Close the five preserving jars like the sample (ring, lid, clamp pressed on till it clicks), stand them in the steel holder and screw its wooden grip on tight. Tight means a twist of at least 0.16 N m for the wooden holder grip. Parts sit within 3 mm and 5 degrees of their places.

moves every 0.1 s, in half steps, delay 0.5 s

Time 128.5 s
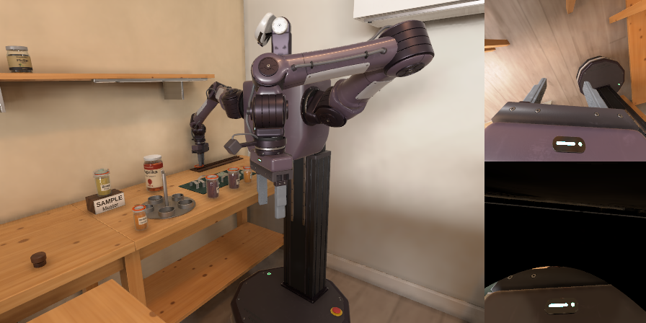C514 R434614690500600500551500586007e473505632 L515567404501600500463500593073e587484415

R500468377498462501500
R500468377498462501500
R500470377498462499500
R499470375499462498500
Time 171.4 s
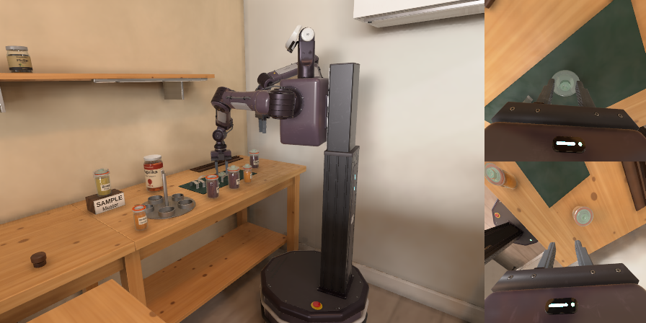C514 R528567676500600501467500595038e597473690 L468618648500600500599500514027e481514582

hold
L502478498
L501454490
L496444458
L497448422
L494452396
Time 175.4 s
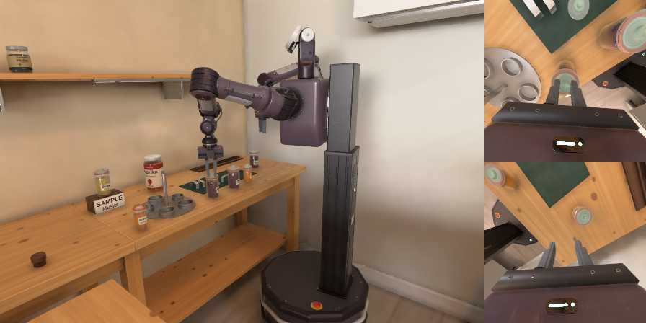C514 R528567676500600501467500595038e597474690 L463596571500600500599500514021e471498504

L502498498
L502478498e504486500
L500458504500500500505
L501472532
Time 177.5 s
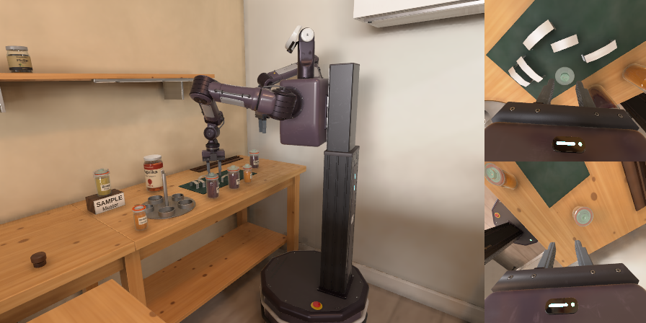C514 R528567676500600501467500595038e598474690 L462609608500600500599500514043e464502544

L500530498
L500520498
L502514498
hold
hold
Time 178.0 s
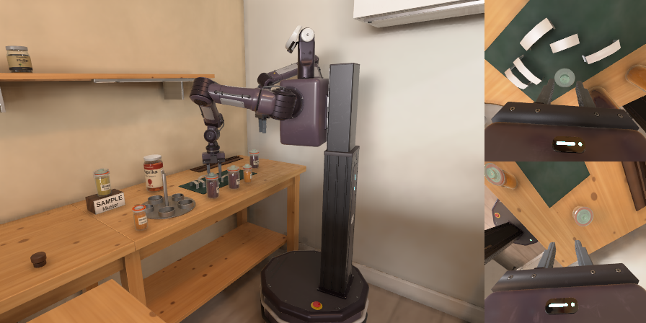C514 R528567676500600501467500595038e597474690 L462614609500600500599500514043e464506545

L500498498500500500470
hold
hold
hold
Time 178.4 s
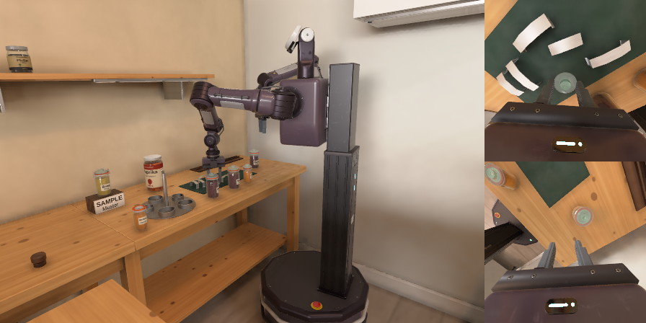C514 R528567676500600501467500595038e598474690 L462618608500600500599500514043e464508546

hold
hold
hold
hold
hold
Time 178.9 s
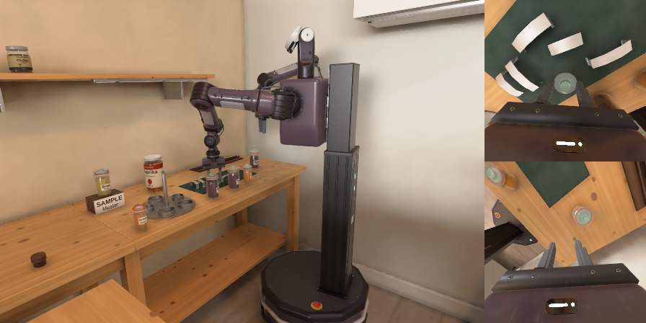C514 R528567676500600501467500595038e597474690 L462618608500600500599500514033e464508546

hold
L502476498
L499454492e503470490
L482446462e500464460
L465450425e499466428
L450456402
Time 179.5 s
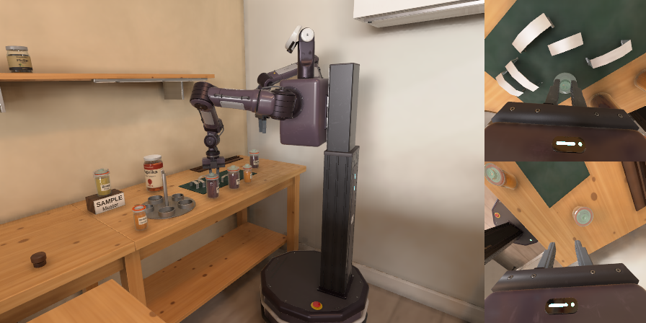C514 R528567676500600501467500595038e597474690 L462618608500600500599500514021e464508546

L445462393e506492397
L445464391e512500394
L445464391
L447464393
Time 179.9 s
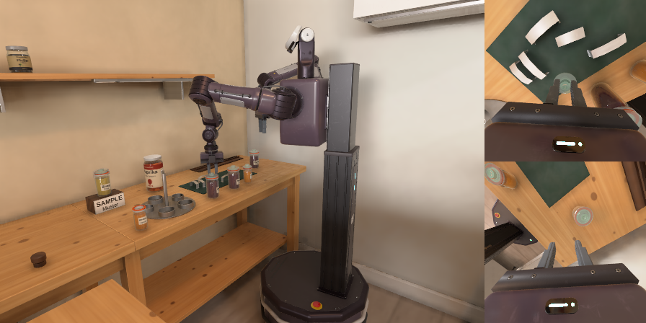C514 R528567676500600500467500595038e598474690 L458608600500600500599500514021e464501536

L447464391
L445464391
L445464391e530498441
L445468393e528498453
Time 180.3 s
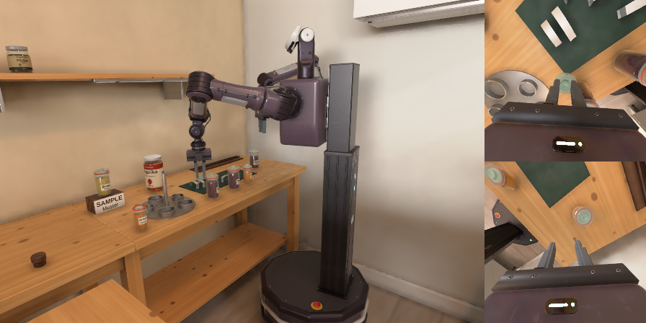C514 R527567676500600501467500595038e597474690 L445600577500600501599499514021e467499512

L445472391e524504459
L443484389e519510468
L443494389e514508479
L443500389498500502500e507518485
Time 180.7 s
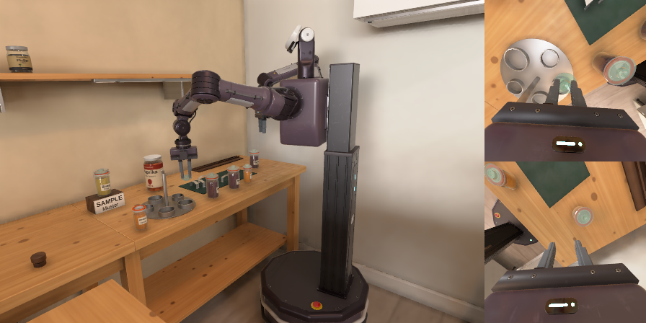C514 R527567676500600501467500595038e597474690 L434592553501600501599499514021e474500495

L443500389
L447500393
L450498402
L458498422
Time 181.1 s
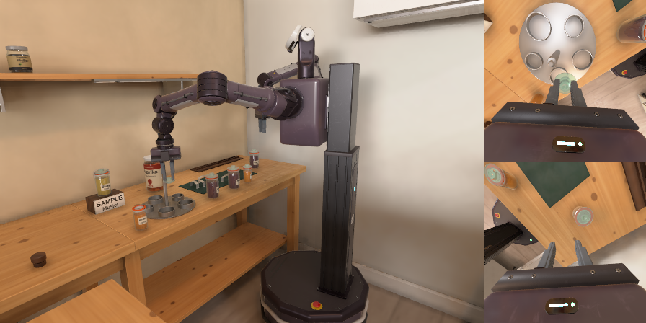C514 R527567676501600501468500595038e597474690 L421589528501600501599499514021e479502487

L470498443
L485498469
L497498490
hold
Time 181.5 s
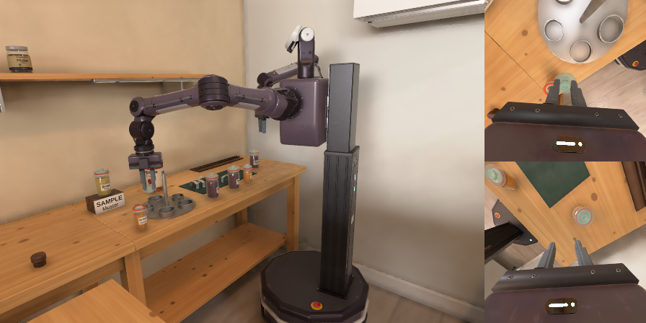C514 R527567676500600501467499595038e597474690 L409589505501600501599499514021e479504486

hold
hold
hold
hold
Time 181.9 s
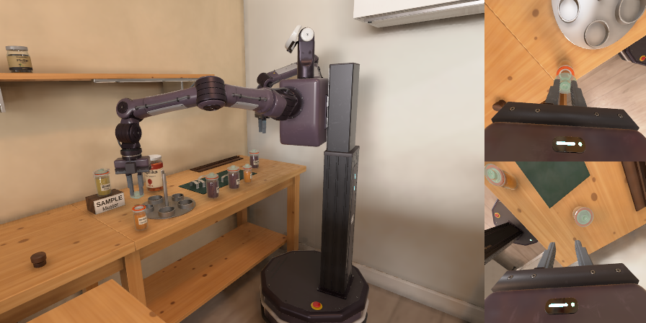C514 R527567676501600501467499595038e597474690 L405590496500600500599500514021e477505489

L504496504
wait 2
L504498502
hold
L504500500
L504512500
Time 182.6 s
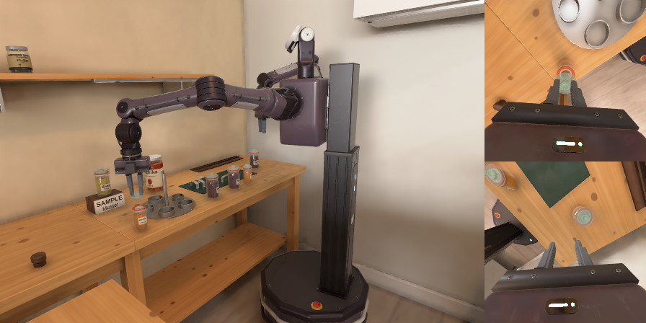C514 R527567676501600501467499595038e597474690 L405590497500600500599500514021e477505489

L504526500
L504532500e492522505
L504532500e492524505
L504528500e494516505
L502522500e493514507
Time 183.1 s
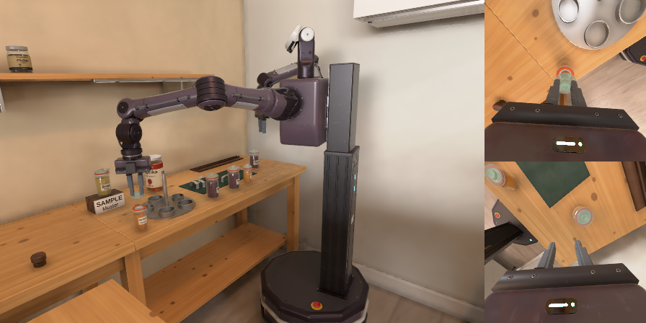C514 R527567676500600501467499595038e597474690 L405591497500600500599500514021e477505489

L504516500e493506509
L504510500e495504507
L502502502
hold
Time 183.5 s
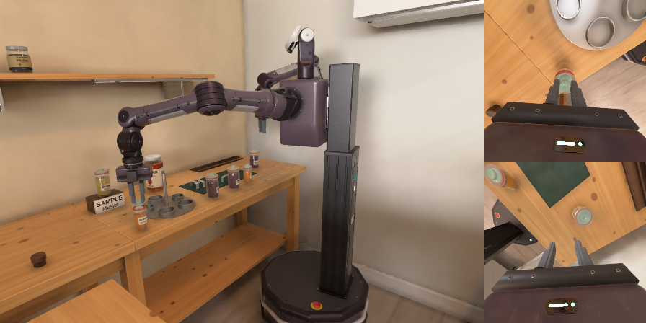C514 R527567676501600501467499595038e598474690 L405598497500600500599500514021e477509489

hold
hold
L502502500500500500517
hold
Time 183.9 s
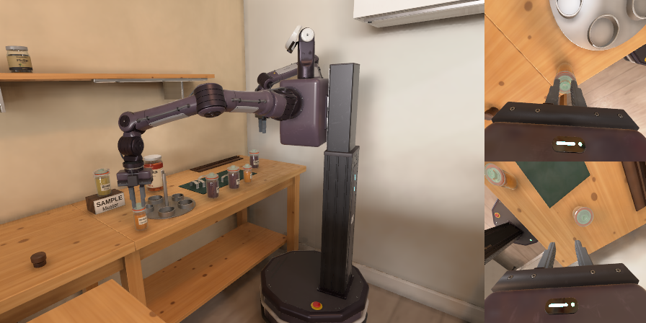C514 R528567676500600501467499595038e597474690 L406601497500600500599500514021e476510489

hold
hold
hold
L504502500
L504488500
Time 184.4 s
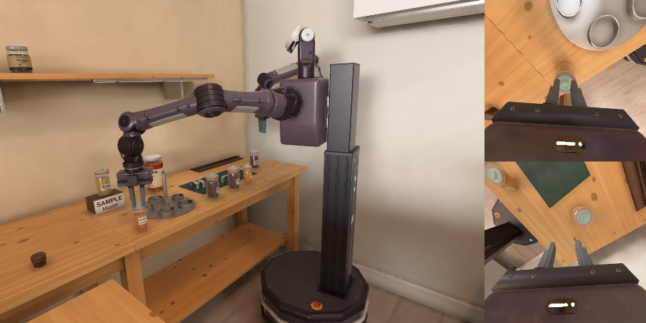C514 R527567676500600501467499595038e597474690 L405601497500600500599500514021e476510489

L504464500
L510448525500496500537
L524450566500490500500
L533456597500486500500
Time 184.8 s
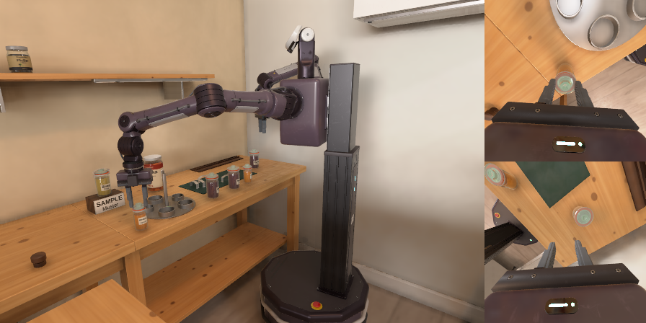C514 R527567676500600501467499595038e597474690 L405601497500600500599500514038e476510489

L537458611500484500500
L537458615500482500500e488480521
L537456615500482498500e485468532
L539458617502482498500e480464542
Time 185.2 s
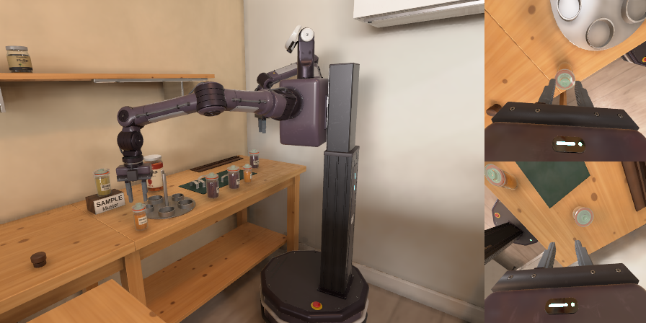C514 R527567676501600501467499595038e597474690 L407594500500600500599500516038e478508487

L540464619502482500500e480466546
L540480619500482500500e477468556
L539502617500480500500e474474565
L539522617502480500500e471488571
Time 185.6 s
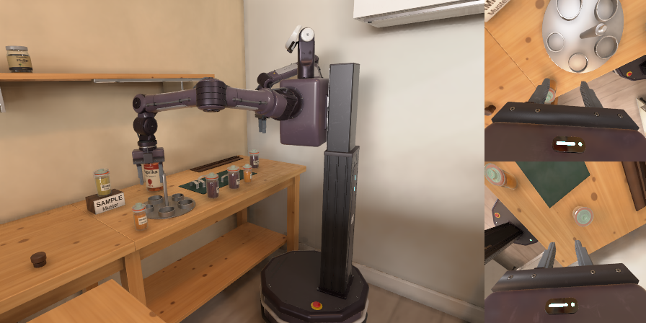C514 R527567676501600501468499595038e597474690 L414585525500600500596500529074e476504490

L537536615502482498500
L537544613502482500500
L537548613500482500500
L537546613500482500500e479518592
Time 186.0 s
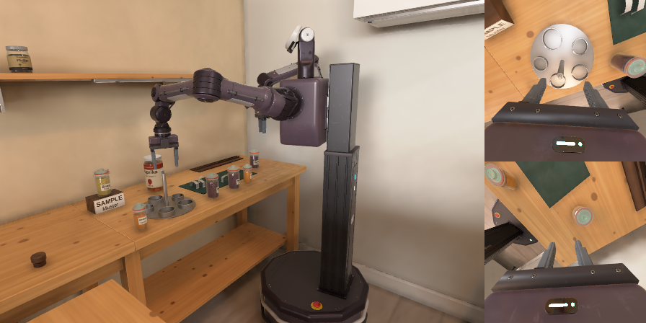C514 R528567676501600501467499595038e597474690 L422579551500600500591500542075e472497501

L537546613502484500500e485522596
L537546611502484500500e491526597
L537546611502482500500
L537544609502482502500
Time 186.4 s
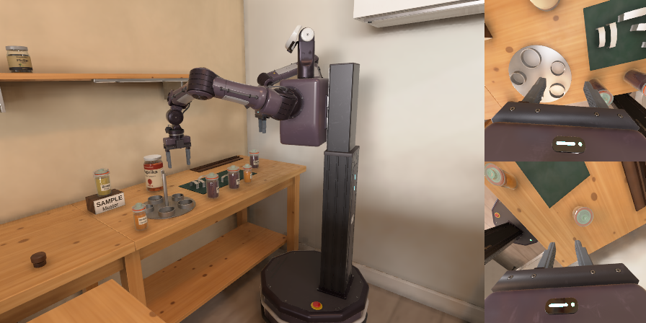C514 R527567676501600501467499595038e597474690 L429587576500600500584500554075e466499518

L534542603500484502500
L529536590500486500500
L525528570502490500500
L516516543502494502500
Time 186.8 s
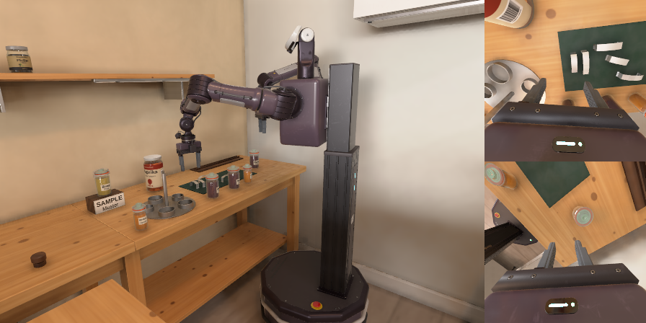C514 R528567676500600501467499595038e598474690 L437598602501600500576499565075e463504540

L506506516
hold
L500498496
hold
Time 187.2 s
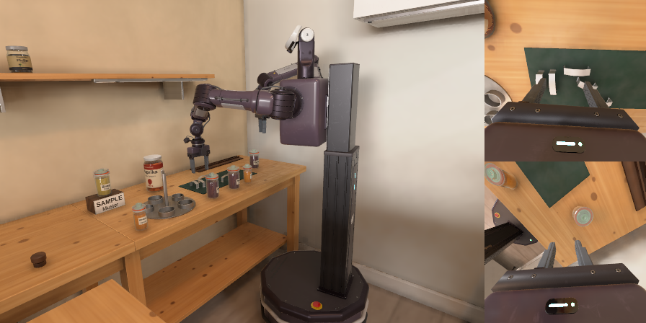C514 R528567676500600501467500595038e598474690 L444607623501600500568499573075e467512559

hold
hold
hold
L499498494
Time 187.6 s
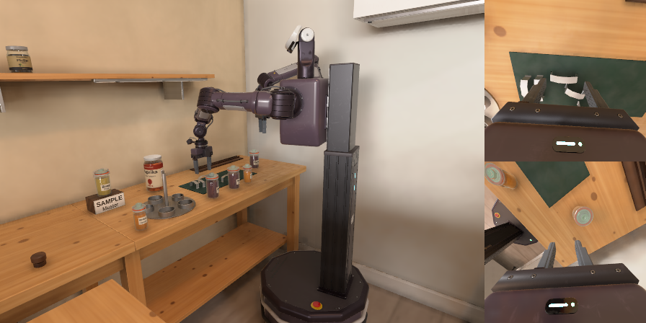C514 R528567676500600501467500595038e598474690 L445609627500600500567500575075e468513561

hold
hold
hold
L497504494500498500500
L497512492
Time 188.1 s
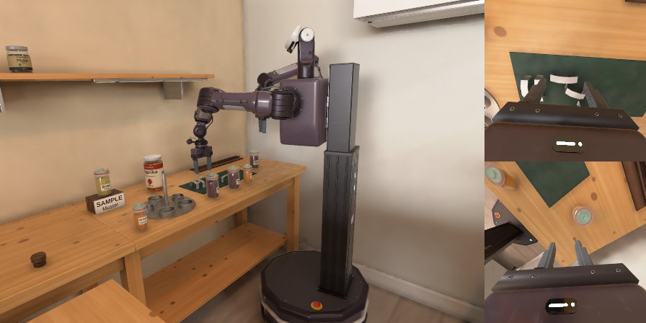C514 R528567676500600501467500595038e598474690 L445609627500600500567500574075e468513561

L499526494500498500500
L500534496e505516514
L502538498
L502534500
L502526496
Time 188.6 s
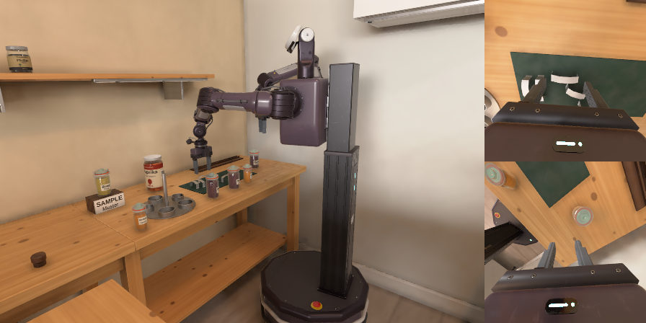C514 R528567676500600501467500595038e598474690 L444609626500600500566500575075e467514560

L502516496500500500500
L500508498
L502502498
hold
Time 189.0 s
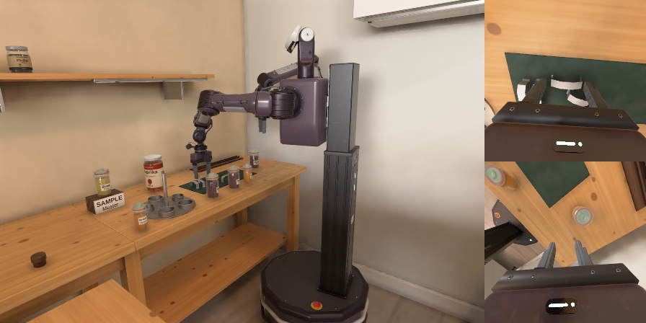C514 R528567676500600501467500595038e597474690 L444617626500600500566500575075e468518562

L502498498500500500482
hold
hold
hold
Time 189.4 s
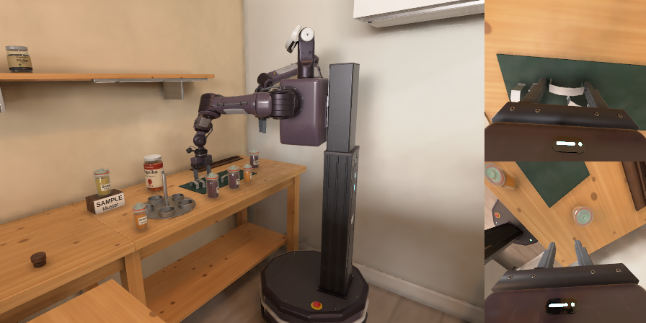C514 R528567676500600501467500595038e597474690 L444620626500600500566500575075e468519563

hold
hold
L502502496
hold
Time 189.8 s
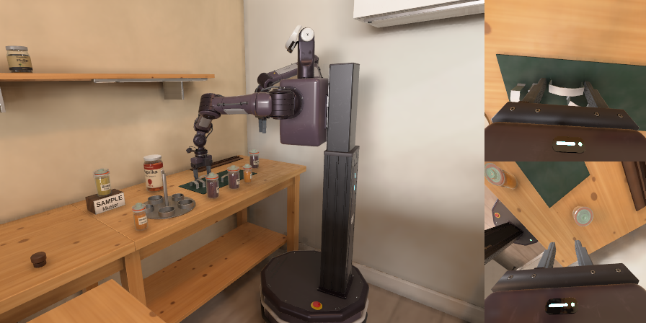C514 R528567676500600501467500595038e597474690 L444620626500600500566500575075e469519563

hold
hold
L502480496
L501454494
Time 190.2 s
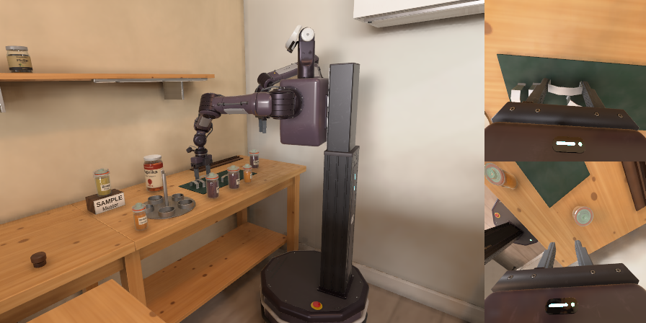C514 R528567676500600501467500595038e597474690 L444620626500600500566500575066e468519563

L504430482
L512418463
L524430431e481452424
L531448403e480462399
L534458390e487466391
L536460390e500456396
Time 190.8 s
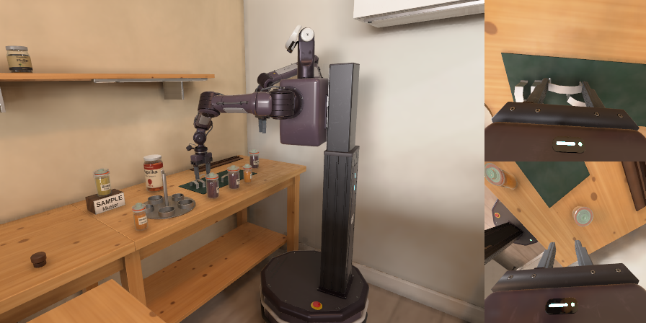C514 R528567676500600501467500595038e597474690 L444614626500600500566500575066e467514559

L537460388e510460395
L538460390
L536464396e522480399
L533472402e530478411
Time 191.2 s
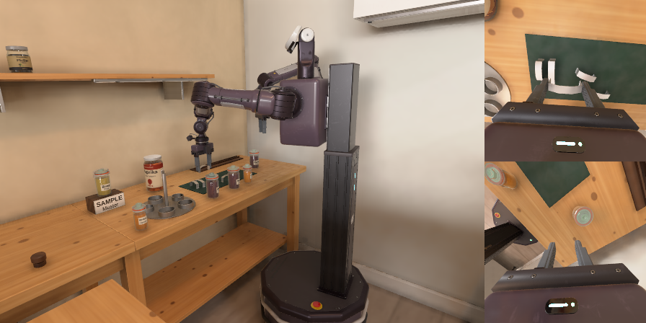C514 R528567676500600501467500595038e598474690 L450600610500600500566500575066e463505538

L526486419e527492427
L522498438
L513502465
hold
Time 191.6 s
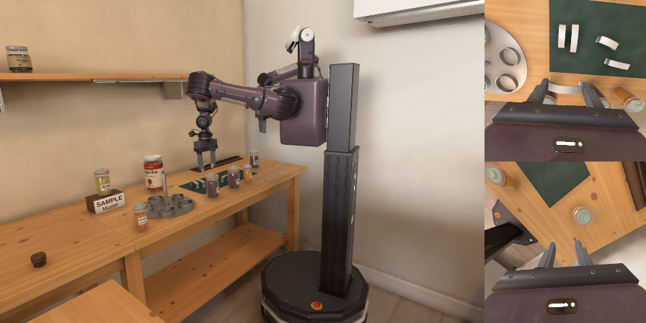C514 R528567676500600501468500595038e597474690 L458591586500600501566500575066e467498514

hold
hold
hold
hold
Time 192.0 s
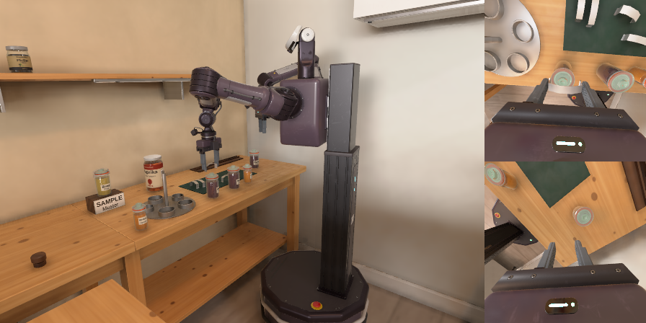C514 R528567676500600501468500595038e597474690 L463589570500600500566499575066e472498500

L500518502
L500538504500500502500
L500540502
L500532500
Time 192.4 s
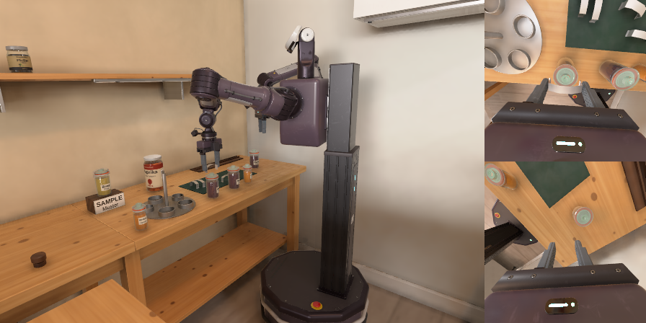C514 R527567676501600501467500595038e597474690 L463589570501600500566500575066e472498501

L502524498
L504516498
L502512500
L502516498
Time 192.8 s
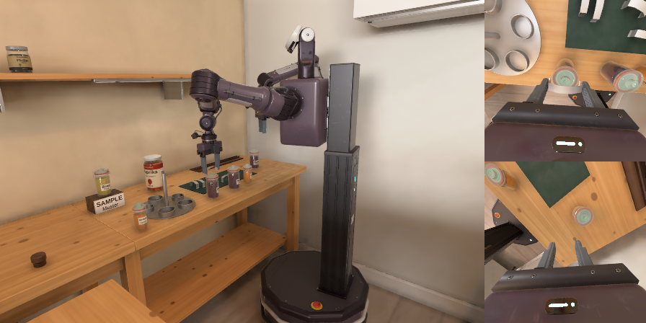C514 R528567676500600501467499595038e597474690 L463594571500600500566500575066e470500502

L502520498
L502524498
hold
hold
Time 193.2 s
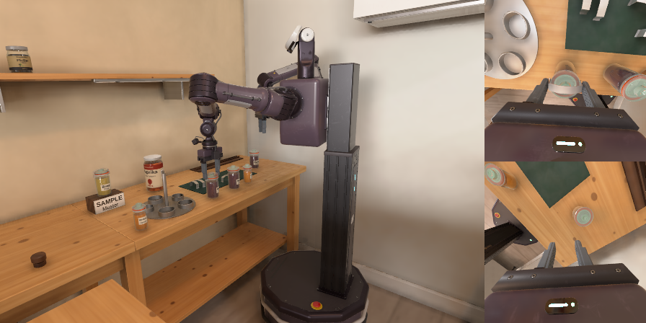C514 R528567676500600501467499595038e597474690 L463599571500600500566500575066e470502503

hold
hold
L502510498
L502498498e500492502
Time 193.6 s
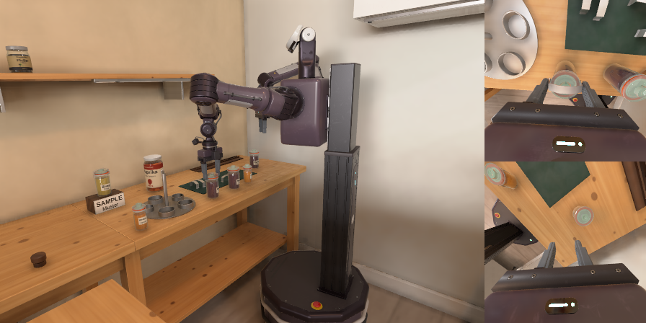C514 R528567676500600501467499595038e597474690 L463599571500600500566500575066e470502503

L500490498
L500484498
L504484500
hold
hold
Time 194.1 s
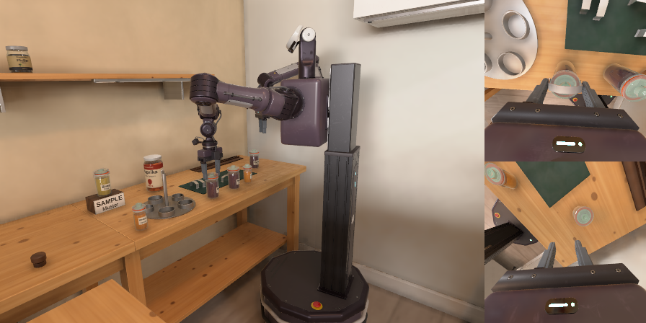C514 R528567676501600501468500595038e597474690 L463599571500600500566500575066e470502503

hold
L500502500
L502506500502500500500
L502504500
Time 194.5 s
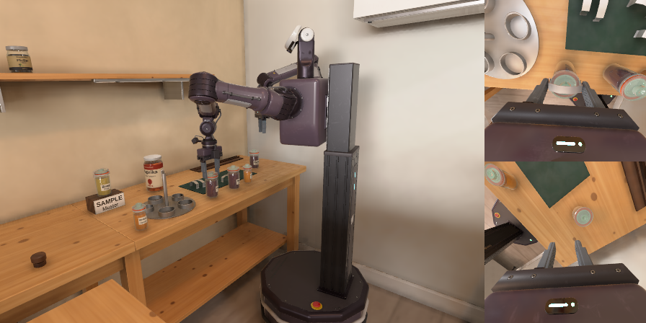C514 R528567676500600501467499595038e597474690 L463597571500600500566500575066e470501503

L502502498500500500514
hold
hold
hold
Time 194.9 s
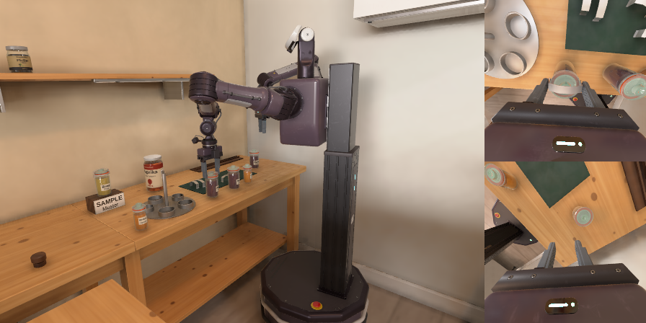C514 R527567676500600501467500595038e597474690 L462598571500600500566500575066e470501503

hold
hold
L502496500
L502476500
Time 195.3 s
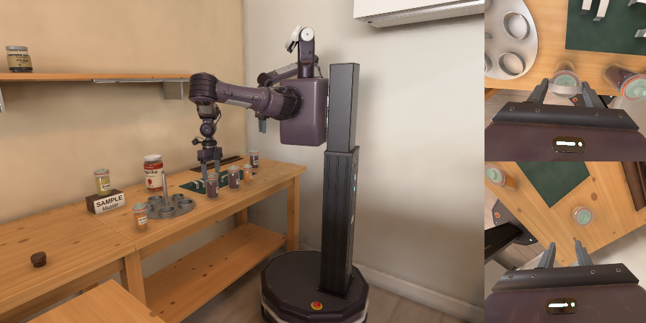C514 R527567676500600501467499595038e597473690 L463599571500600500566500575066e470502503

L500456502500504500491
L487460515500524500500
L475476533500546500500
L466498543500558500500e485480556
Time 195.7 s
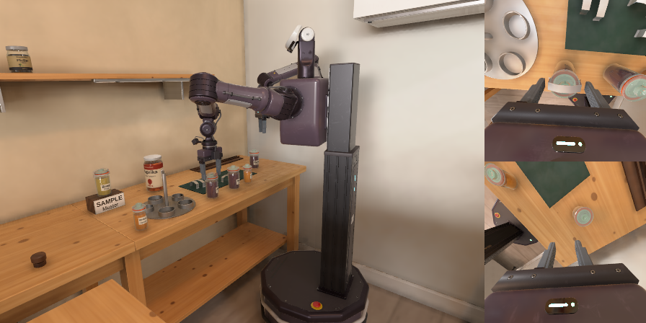C514 R528567676500600501467499595038e597474690 L463599571500600500566500575080e470501503

L464516548500562500500
L464524548500566502500
L464530546500566502500
L464532546500566500500
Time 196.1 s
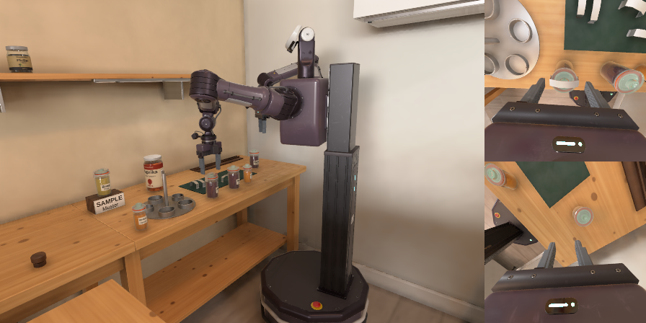C514 R528567676500600501467499595038e597473690 L460591573500600501575500566077e470498505

L464532548502566500500e488516559
L462532548502566500500e490522559
L462532546500564502500
L466528545502562502500e494528561
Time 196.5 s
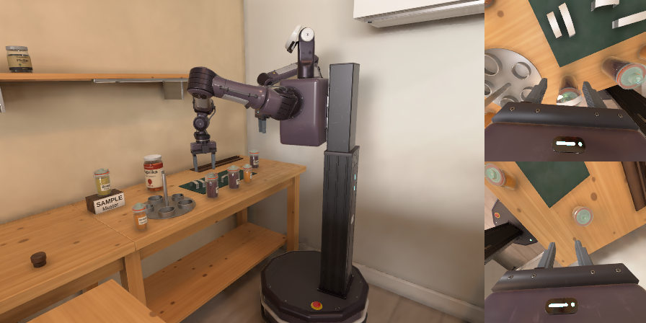C514 R527567676501600501467500595038e597474690 L452595584500600500597500524071e466497519

L470526539502558502500e497526555
L475522531502548502500e501518548
L480516524500536500500e502518538
L489508513500518500500e500516522
